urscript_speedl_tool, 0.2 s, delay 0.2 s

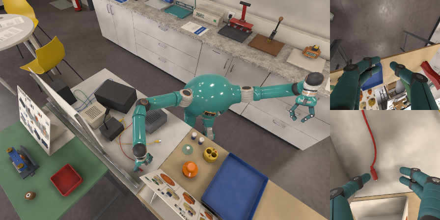R -107 1046 330, 0 100 -1, 70 0 71, 62, tips 0 -40 139, 12 39 140, -12 39 140. L 801 772 521, 4 88 -47, 67 -37 -64, 20, tips 0 19 146, 12 -18 146, -12 -18 146. Base. Camera 1931, 2 81 59, 100 -3 0

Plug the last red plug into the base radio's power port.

speedl(in_tool([-0.002, -0.005, -0.003, 0.00, 0.00, 0.00]), a=5) # right
rq_move(129) # right
set_thumb([0.000, 0.000, 0.000]) # right
set_index([0.000, 0.000, 0.000]) # right
set_middle([0.000, 0.000, 0.000]) # right
speedl(in_tool([0.000, 0.000, 0.000, 0.00, 0.00, 0.00]), a=5) # left
rq_move(213) # left
set_thumb([0.000, 0.000, 0.000]) # left
set_index([0.000, 0.000, 0.000]) # left
set_middle([0.000, 0.000, 0.000]) # left
set_base([0.000, 0.000, 0.00])
